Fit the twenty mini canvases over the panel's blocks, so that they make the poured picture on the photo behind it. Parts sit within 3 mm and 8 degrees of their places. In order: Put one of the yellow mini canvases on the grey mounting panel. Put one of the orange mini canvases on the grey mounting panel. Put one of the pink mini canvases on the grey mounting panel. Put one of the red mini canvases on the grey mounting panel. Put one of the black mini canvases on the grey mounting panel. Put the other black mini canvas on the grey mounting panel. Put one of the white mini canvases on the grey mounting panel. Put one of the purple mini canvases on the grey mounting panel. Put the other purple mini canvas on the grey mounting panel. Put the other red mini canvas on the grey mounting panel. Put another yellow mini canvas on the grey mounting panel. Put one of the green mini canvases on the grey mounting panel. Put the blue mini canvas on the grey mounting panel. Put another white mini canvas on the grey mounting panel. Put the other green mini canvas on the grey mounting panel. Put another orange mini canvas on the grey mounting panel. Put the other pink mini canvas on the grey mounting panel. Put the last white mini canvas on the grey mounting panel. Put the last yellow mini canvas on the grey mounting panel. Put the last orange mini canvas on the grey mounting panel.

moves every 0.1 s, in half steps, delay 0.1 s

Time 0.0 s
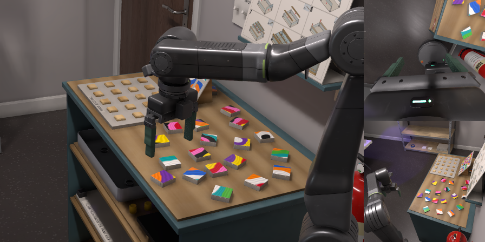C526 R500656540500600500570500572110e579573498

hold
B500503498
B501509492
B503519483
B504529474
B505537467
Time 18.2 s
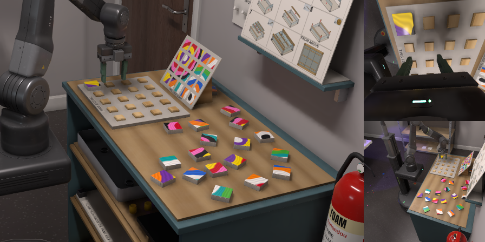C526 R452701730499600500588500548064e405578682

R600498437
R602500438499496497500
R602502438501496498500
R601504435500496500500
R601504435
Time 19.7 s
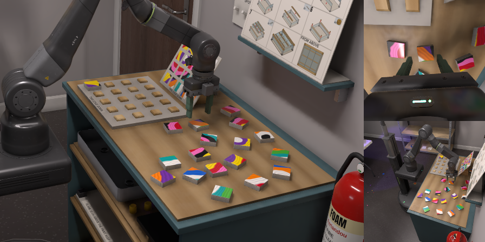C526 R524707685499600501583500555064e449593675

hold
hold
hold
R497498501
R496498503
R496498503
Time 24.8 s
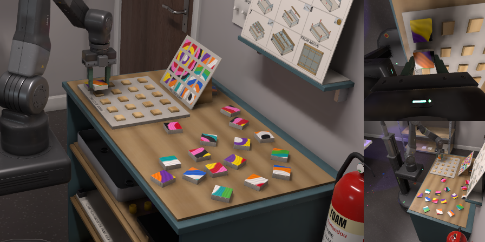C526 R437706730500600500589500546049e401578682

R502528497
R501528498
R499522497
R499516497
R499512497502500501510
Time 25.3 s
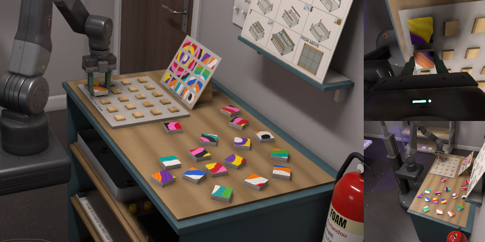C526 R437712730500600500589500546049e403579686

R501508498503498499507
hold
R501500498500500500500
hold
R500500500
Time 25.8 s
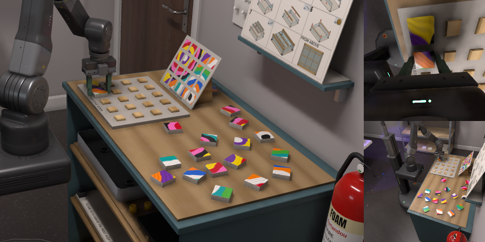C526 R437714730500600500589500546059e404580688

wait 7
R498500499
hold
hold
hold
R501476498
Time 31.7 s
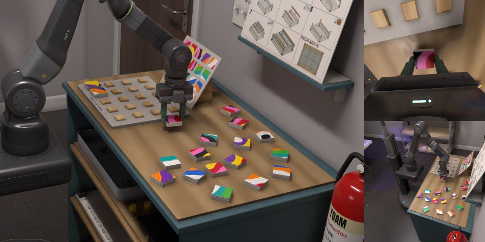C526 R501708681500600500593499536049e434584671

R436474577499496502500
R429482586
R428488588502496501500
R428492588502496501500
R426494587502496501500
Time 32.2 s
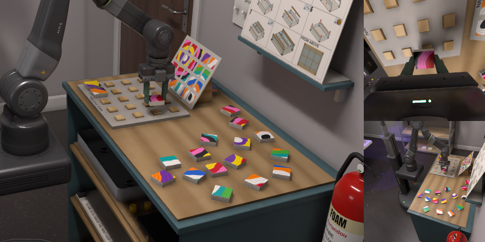C526 R486703700500600500592500539049e422581676

R425496589502496501500
R427498590500496500500
R428502588500496500500
R428504588502496501500
R429506586502496501500
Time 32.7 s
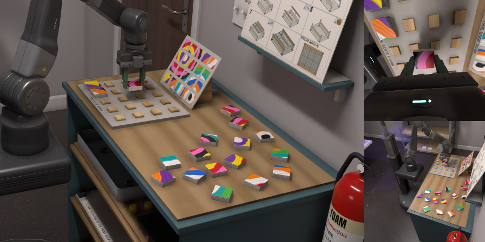C526 R466702725500600499591500542049e413580683

R430508584502496501500
R439510576502496501500
R448512565
R457514552502498501500
R467514539
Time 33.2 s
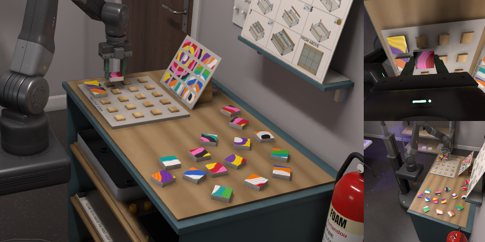C526 R448704747500600499589500545049e407582693

R484508521
hold
R499498497
hold
hold
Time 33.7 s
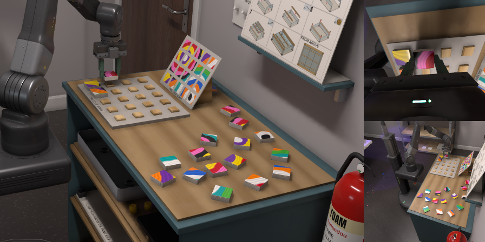C526 R444707752500600500589500546049e406584697

hold
R502498497
hold
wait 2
R502514497502498501500
R503528495
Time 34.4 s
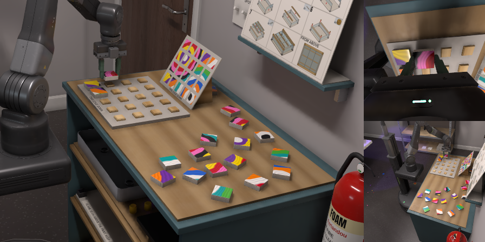C526 R444706752500600500589500546049e406584697

R502528497
R499522497
R499516497
R499512497500500500510
R501506498500500500507
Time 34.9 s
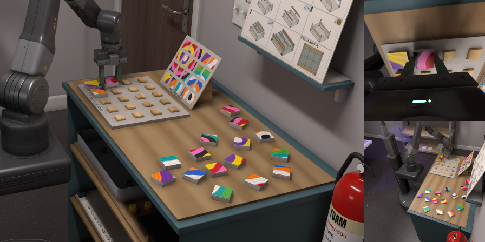C526 R444713752499600501589500546049e408586701

R501502498
hold
hold
hold
hold
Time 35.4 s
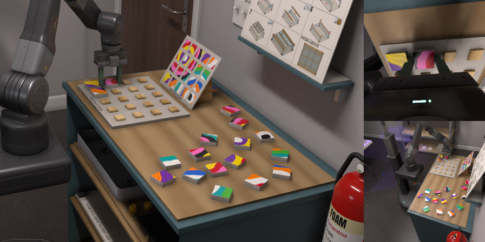C526 R444714752499600501589500546056e408587701

hold
R499476497
R503454495
R525448484503506499500
R552454472504512497508
R579466462506520497500
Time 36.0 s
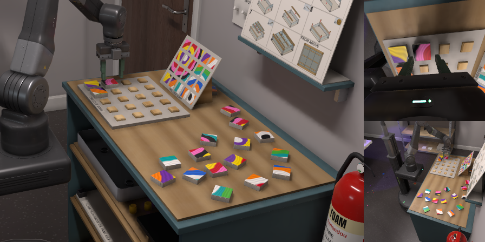C526 R448705750500600502590499544056e408584696

R595478453507526495500
R606486447509528496500
R607490445509530496500
R608494446509530496500
R607496448509530496500
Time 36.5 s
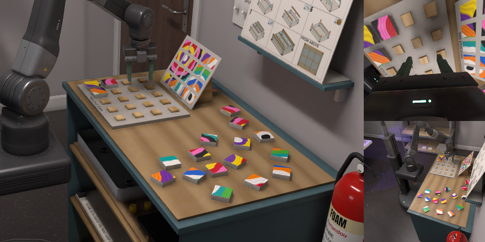C526 R479701735505599510598493516064e419583687

R606498447510530499500
R606498447510530499500
R607500448511530497500
R607500448511530497500
R606500447510530499500
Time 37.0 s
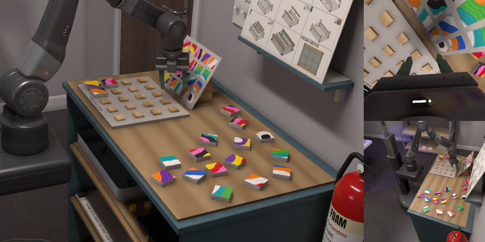C526 R505701722510598517599492490064e430586683

R606502447510530499500
R606504447512528500500
R604506446512528500500
R604508446512526500500
R602508449512524500500
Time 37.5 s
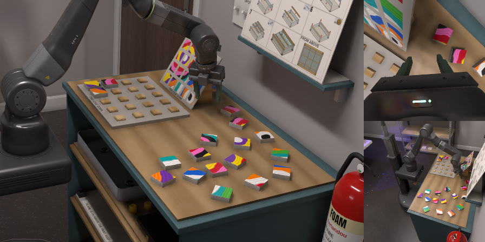C526 R535702707515596524592495462064e448594678

R592508455511522501500
R579510462508518502500
R562512468504512500500
R544512474503508499500
R523506488
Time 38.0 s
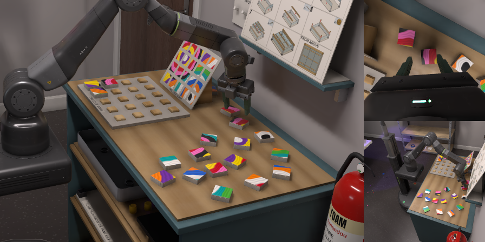C526 R557705696517594529585500447064e464605673

R506500497
hold
hold
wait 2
R496498503
R495498504
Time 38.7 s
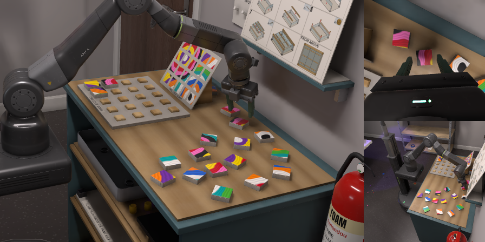C526 R559706695518594529584500446064e466607672

hold
hold
hold
R498522499
R500544500
R500546500
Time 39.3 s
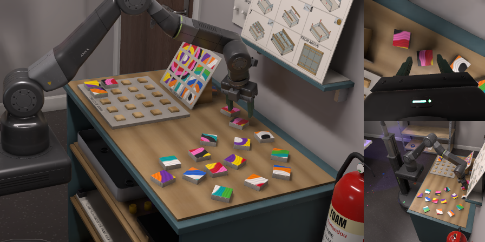C526 R559708695518594529584500446064e467608673

R498532499501500498476
R498518499
R497506501
R497500501
hold
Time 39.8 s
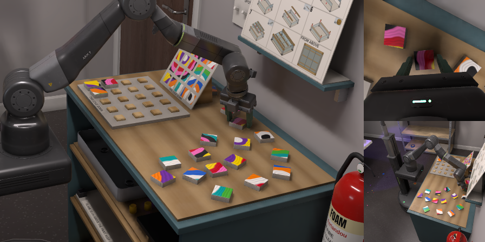C526 R559716695519594529584500446058e470611673

hold
hold
hold
R497476501
R495454502499498502500
R475456507495482502500
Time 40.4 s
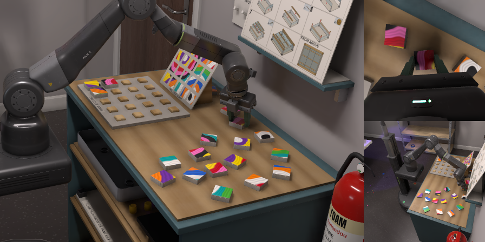C526 R559715695518594529584500446049e469610673

R452476512488464500500
R431486516486448501500
R419490521485438503500
R414492523485432506500
R412492522484432507500
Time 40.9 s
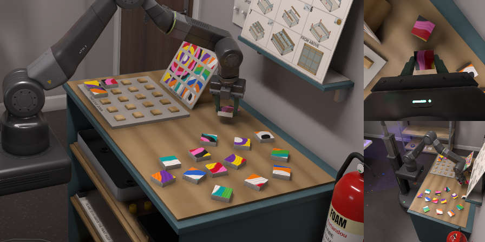C526 R546708699507597524598497481049e461603676

R413492520487432507500
R414492523491432509500
R416492524492432509500
R416492526494430510500
R417494529497430510500
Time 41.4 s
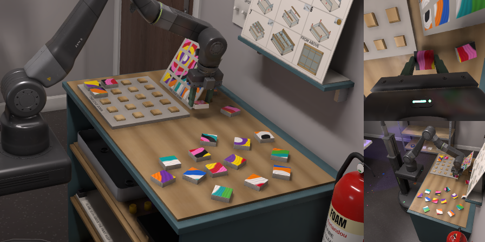C526 R522706705488599511589505546049e452598681

R419496535500432509500
R422498537502432508500
R424500538504432509500
R425500540506432510500
R425498540508432511500
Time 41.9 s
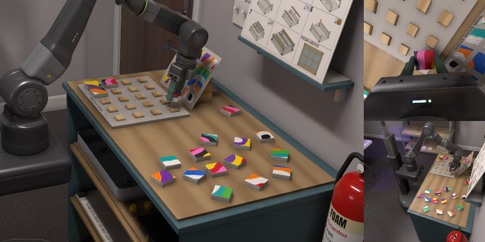C526 R498705716476597498534511593049e442594690

R424500538508432511500
R427500537508434511500
R435500534508440511500
R444500530509448509500
R455500523507458508500
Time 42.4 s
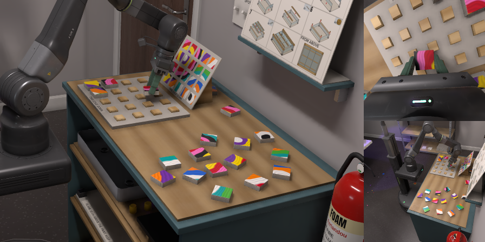C526 R481706726471595488478505597049e435593695

R465498517506468506500
R482498508503482504500
R493498501
hold
hold
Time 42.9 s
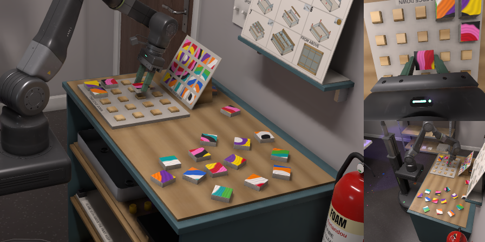C526 R473706730470594484454500589049e431592698

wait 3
R502498497
hold
R499500497
hold
hold
R499512497
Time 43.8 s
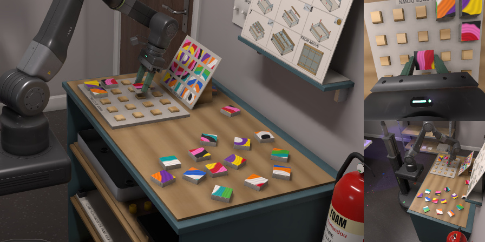C526 R473706730469594484454500589049e432592698

R497526498501500503500
R498530499
R498524499
R497516496
R499510497500500500510
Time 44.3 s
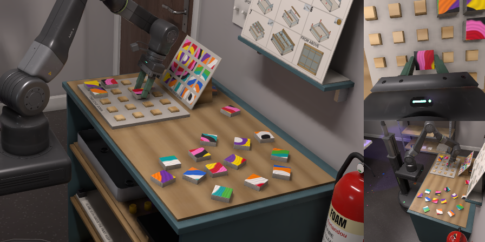C526 R473712730468593484454500589049e434595701

R498506499500500500507
R498502499
R498502499
hold
hold
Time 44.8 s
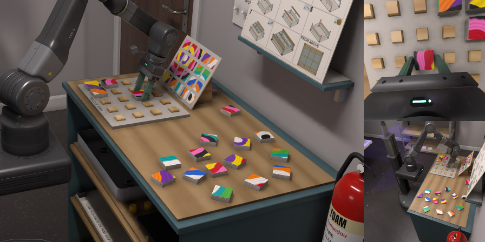C526 R473714730468594484454500589056e435596701

hold
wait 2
R499474497
R503452495501502498500
R518446476500506496500
R535452453499510493508
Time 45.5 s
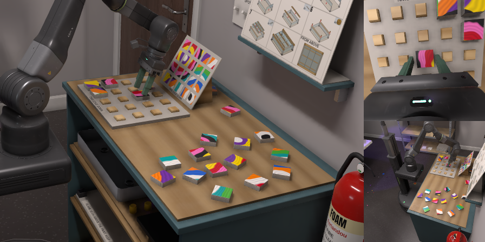C526 R474707729469594485455500589056e433593699

R557466431500518488500
R570480416499524486500
R577490408500526484500
R578494406500526484500
R578498406501526482500
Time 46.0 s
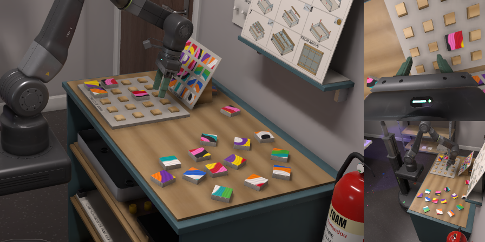C526 R494700705479597491477504597064e436589684

R580502407501526482500
R579504409503526483500
R579506409502526485500
R577508408503526486500
R575512411503526486500
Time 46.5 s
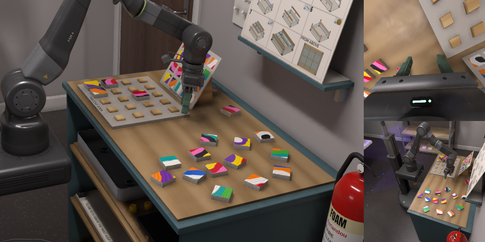C526 R514702682491599496500504600064e443590674

R568514419503522486500
R558514429503518490500
R545516445502512492500
R534516460501508494500
R516510479
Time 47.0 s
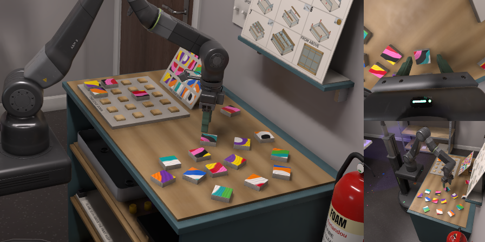C526 R530706663499600500518500598064e453594665

R503502495
hold
hold
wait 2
R498498503
hold
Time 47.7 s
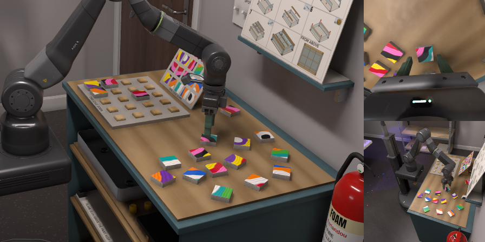C526 R531707661500600500519500598064e455596664

hold
R497498501
hold
R497502501500498500500
R500522500500492500500
R502542501500488500500
R502544501500492500500
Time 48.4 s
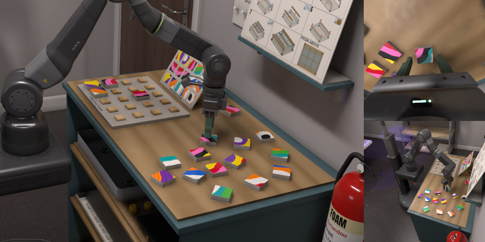C526 R532710661500600500515500599064e456596664

R499534502500498500476
R497520501
R498508499
hold
hold
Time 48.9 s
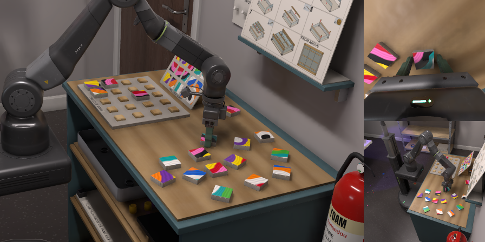C526 R532717661500600500513500599050e460600665

R497498501
hold
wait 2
R497476501
R495454502500502500500
R481448513500512500500
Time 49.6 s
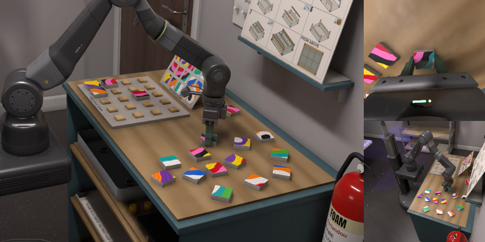C526 R532715662500600500513500599049e459599665

R469452526500526500500
R454464536500540500500
R446476543500552500500
R442486546500558500500
R442490546500558500500
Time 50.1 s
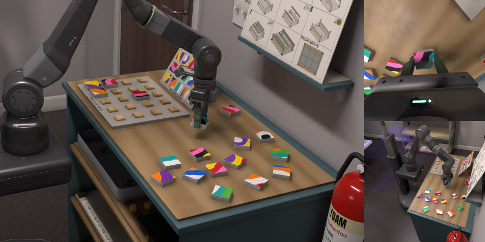C526 R523705669500600500541500591049e448591667

R444490547500558500500
R444490547502560501500
R444494547502560501500
R445496545500558500500
R443496544500558500500
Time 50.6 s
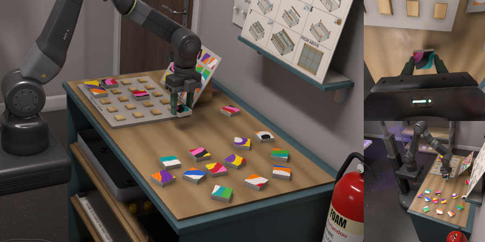C526 R508703682500600500584500554049e436585671

R443496544502560501500
R445496545502558501500
R443498544499558502500
R443500544500558500500
R445500545502558501500
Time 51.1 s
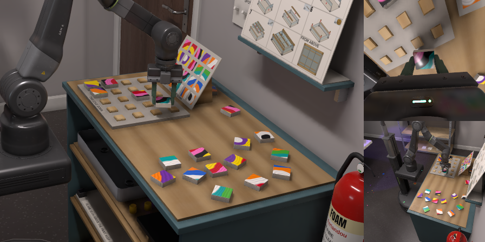C526 R493702695500600500600500501049e426582674

R446500543502558501500
R446502543500556500500
R443502544500556500500
R442502546502556501500
R444504547502554501500
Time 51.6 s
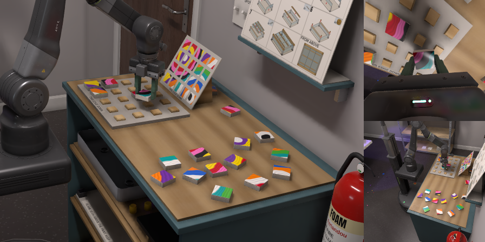C526 R478703707500600499586499449049e418580677

R445508545502552501500
R448508540502548501500
R453508535502540501500
R460512530500530500500
R467512525500520500500
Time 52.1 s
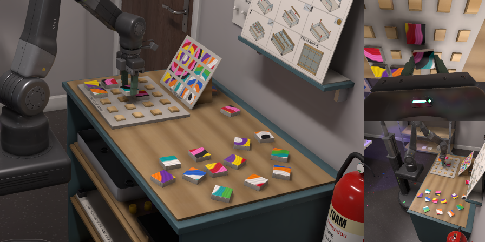C526 R463705719500600500554500416049e412579681

R482508515502510501500
R494502503
hold
hold
hold
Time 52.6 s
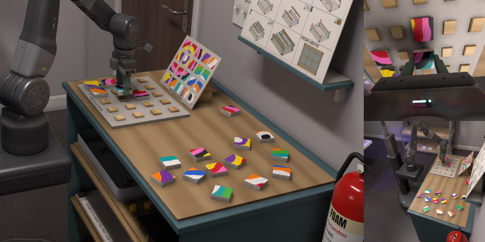C526 R459707723500600501546501411049e411580683

hold
R501500498
R502500497
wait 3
R499512497
R499526497499502497500
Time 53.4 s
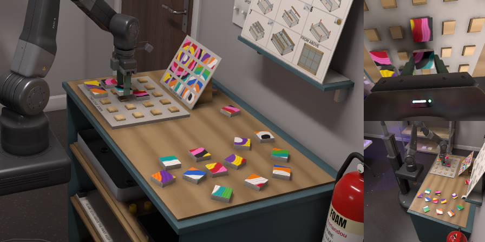C526 R459707723500600501546501411049e411580683

R499528497
R498522499501500498500
R500516500
R498512499500500500510
R499506497500500500507
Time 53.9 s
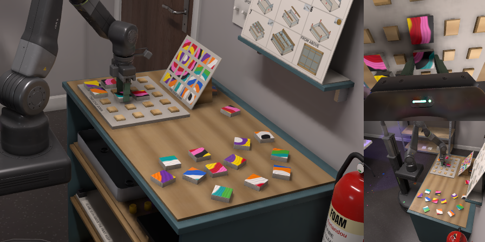C526 R459713723502600501545500411049e414581687

R499502497
hold
hold
hold
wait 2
R500478500
